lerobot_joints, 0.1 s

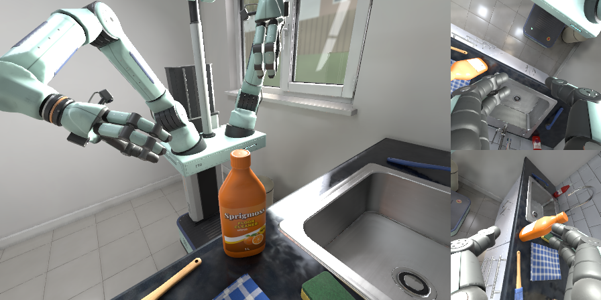R joints 34 10 -10 96 11 98 -104, 506 -421 1149, 37 74 -56, 82 2 58, 100, tips 0 -62 177, 15 60 178, -15 60 178. L joints -35 34 16 58 -70 131 -59, 499 -53 1291, 0 0 -100, -53 85 0, 71, tips 0 50 177, 15 -44 178, -15 -44 178. Torso joints 495. Camera 947 -510 1328, -77 49 -42, 56 82 -7
{"right_j1.pos": 33.7, "right_j2.pos": 10.3, "right_j3.pos": -9.6, "right_j4.pos": 95.8, "right_j5.pos": 10.6, "right_j6.pos": 98.3, "right_j7.pos": -103.9, "right_grip.pos": 65, "right_thumb_x.pos": 0.0, "right_thumb_y.pos": -62.0, "right_thumb_z.pos": 176.6, "right_index_x.pos": 15.2, "right_index_y.pos": 60.1, "right_index_z.pos": 178.1, "right_middle_x.pos": -15.2, "right_middle_y.pos": 60.1, "right_middle_z.pos": 178.1, "left_j1.pos": -35.4, "left_j2.pos": 34.3, "left_j3.pos": 16.3, "left_j4.pos": 57.8, "left_j5.pos": -70.5, "left_j6.pos": 131.5, "left_j7.pos": -58.7, "left_grip.pos": 47, "left_thumb_x.pos": 0.0, "left_thumb_y.pos": 49.7, "left_thumb_z.pos": 176.8, "left_index_x.pos": 15.2, "left_index_y.pos": -43.7, "left_index_z.pos": 177.7, "left_middle_x.pos": -15.2, "left_middle_y.pos": -43.7, "left_middle_z.pos": 177.7, "t1.pos": 494.8}

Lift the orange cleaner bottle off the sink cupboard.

{"right_j1.pos": 36.6, "right_j2.pos": 18.1, "right_j3.pos": -10.5, "right_j4.pos": 92.9, "right_j5.pos": 16.5, "right_j6.pos": 102.4, "right_j7.pos": -102.4, "right_grip.pos": 66, "right_thumb_x.pos": 0.0, "right_thumb_y.pos": -62.0, "right_thumb_z.pos": 176.5, "right_index_x.pos": 15.2, "right_index_y.pos": 60.9, "right_index_z.pos": 178.0, "right_middle_x.pos": -15.2, "right_middle_y.pos": 60.9, "right_middle_z.pos": 178.0, "left_j1.pos": -35.5, "left_j2.pos": 36.7, "left_j3.pos": 17.4, "left_j4.pos": 55.0, "left_j5.pos": -72.4, "left_j6.pos": 132.6, "left_j7.pos": -79.0, "left_grip.pos": 53, "left_thumb_x.pos": 0.0, "left_thumb_y.pos": 51.7, "left_thumb_z.pos": 177.1, "left_index_x.pos": 15.2, "left_index_y.pos": -50.5, "left_index_z.pos": 177.3, "left_middle_x.pos": -15.2, "left_middle_y.pos": -50.5, "left_middle_z.pos": 177.3, "t1.pos": 494.7}
